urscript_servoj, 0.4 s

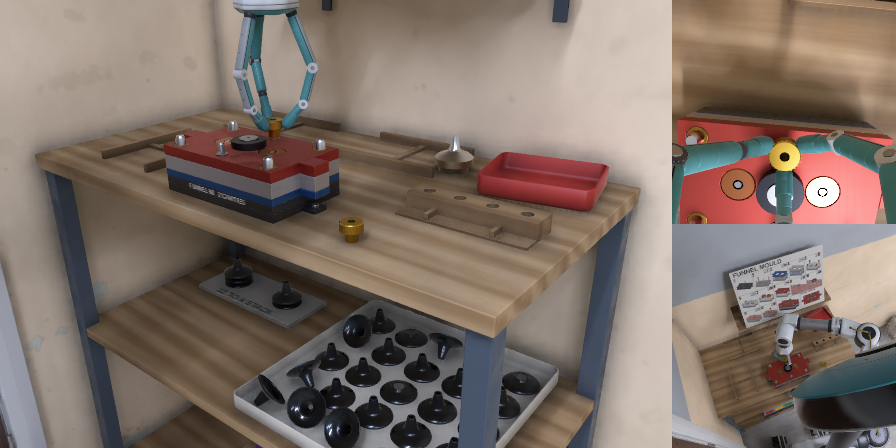R joints 111 22 -103 89 -77 83 -8, 541 20 92, 0 1 -100, -30 -96 0, 22, tips 0 -17 199, 15 9 199, -15 8 199. Torso joints 251. Base. Camera 12 -693 311, 62 68 -39, 74 -68 -2
servoj([1.9446, 0.3771, -1.7937, 1.5496, -1.3381, 1.4442, -0.1372])
rq_move(223)
set_thumb([0.000, -0.017, 0.199])
set_index([0.015, 0.009, 0.199])
set_middle([-0.015, 0.008, 0.199])
set_torso([0.251])
set_base([0.000, 0.000, 0.0000])

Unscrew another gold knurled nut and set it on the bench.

servoj([1.9037, 0.3822, -1.7290, 1.5456, -1.3815, 1.4930, -1.1513])
rq_move(244)
set_thumb([0.000, 0.003, 0.192])
set_index([-0.009, -0.006, 0.188])
set_middle([0.013, -0.005, 0.187])
set_torso([0.250])
